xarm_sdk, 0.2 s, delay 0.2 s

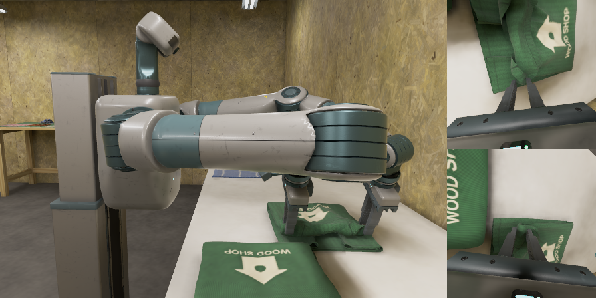R 453 -30 845, 0 42 -91, 0 91 42, 28. L 674 -30 845, 0 42 -91, 0 91 42, 28. Base. Camera 277 -908 1206, -1 99 -16, 100 1 0
right.set_servo_cartesian([452.9, -29.6, 845.1, 155.1, -0.2, 180.0])
right.set_gripper_position(186)
left.set_servo_cartesian([673.8, -29.8, 844.9, 154.9, 0.1, 180.0])
left.set_gripper_position(185)
base.move(0.0, 0.0, 0.0)

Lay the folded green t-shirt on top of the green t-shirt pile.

right.set_servo_cartesian([452.1, -44.6, 851.2, 155.1, -0.1, 180.0])
left.set_servo_cartesian([673.2, -44.3, 851.2, 154.8, 0.2, 179.9])
base.move(0.0, 0.1, 0.0)
